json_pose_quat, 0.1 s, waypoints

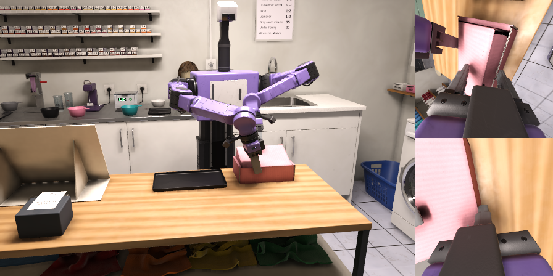R 647 -57 920, 4 26 -97, 99 -15 0, 0. L 527 -8 958, 52 -8 -85, -84 13 -53, 65. Base. Camera 1702 -527 1384, -93 24 -28, 26 97 -1
{"right": {"position": [0.647, -0.057, 0.920], "rotation": [0.085, -0.751, -0.647, -0.099], "gripper": 0.000}, "left": {"position": [0.527, -0.008, 0.958], "rotation": [0.180, -0.628, 0.728, -0.207], "gripper": 0.065}, "base": [0.000, 0.000, 0.000]}

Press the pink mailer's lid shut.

{"right": {"position": [0.647, -0.058, 0.921]}, "left": {"position": [0.510, -0.007, 0.951], "rotation": [0.137, -0.639, 0.740, -0.159]}}
